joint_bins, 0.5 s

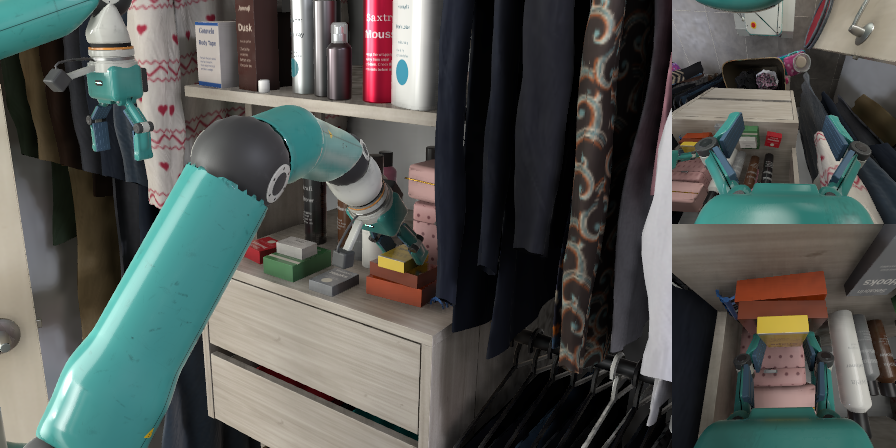R joints -14 28 85 -45 36 37, 666 -154 75, 66 0 -75, 0 100 0, 49. L joints -27 11 69 -19 108 22, 394 176 230, 0 0 -100, 0 100 0, 96. Torso joints 527. Camera -201 -736 453, 73 61 -31, 64 -77 -1

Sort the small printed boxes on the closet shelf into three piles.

104 125 135 112 140 160 116 128 128 128 128 128 128 255 128
